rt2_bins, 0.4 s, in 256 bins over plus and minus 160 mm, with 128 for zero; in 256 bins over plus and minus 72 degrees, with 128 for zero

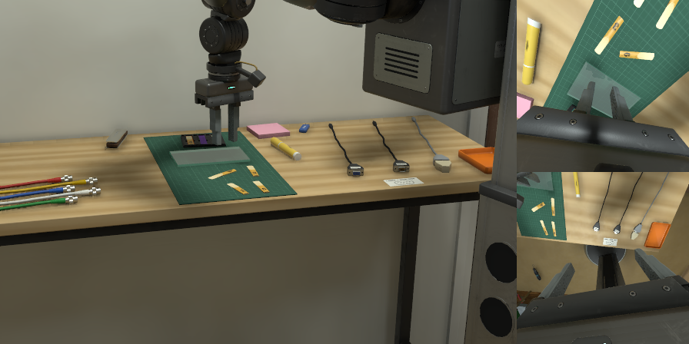R 315 -35 307, 0 0 -100, 0 -100 0, 110. L 541 162 52, -1 0 -100, -3 100 0, 29. Base. Camera -847 1077 555, 77 -55 -33, -58 -81 1

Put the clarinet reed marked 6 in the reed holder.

0 128 128 128 128 128 128 0 109 138 128 128 128 69 188 128 128 128
